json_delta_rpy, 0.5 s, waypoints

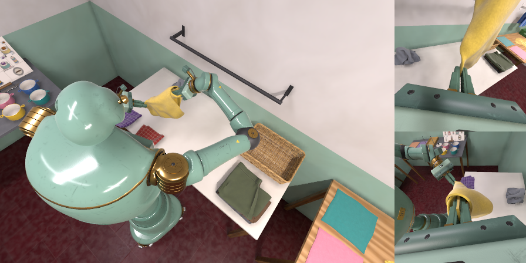R 445 -60 563, 0 77 -64, 100 0 1, 4. L 415 118 411, 49 -73 -47, -83 -56 0, 5. Base. Camera -147 -349 1288, 50 13 -86, 34 -94 6

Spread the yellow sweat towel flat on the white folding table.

{"right": {"position": {"x": -0.3, "y": 8.7, "z": -2.7}, "rotation": {"roll": -16.2, "pitch": -0.2, "yaw": -0.1}, "grip": 0.05}, "left": {"position": {"x": 6.1, "y": -25.5, "z": -47.9}, "rotation": {"roll": -1.4, "pitch": -0.8, "yaw": -3.0}, "grip": 0.00}}
